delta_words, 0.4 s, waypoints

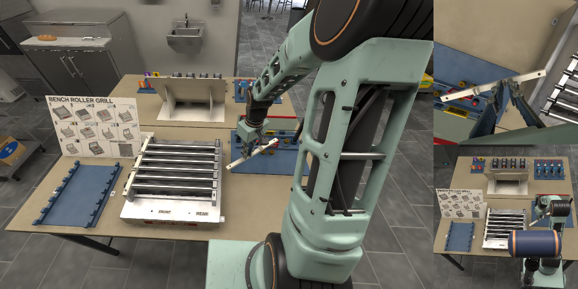R 128 584 444, 0 100 1, -84 1 -55, 13. Base. Head 3 50. Camera 716, 0 76 65, 100 0 0

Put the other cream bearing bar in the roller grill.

R left 88 up 46 near 61 tipnear 1 ccw 35 close 6 B500500500
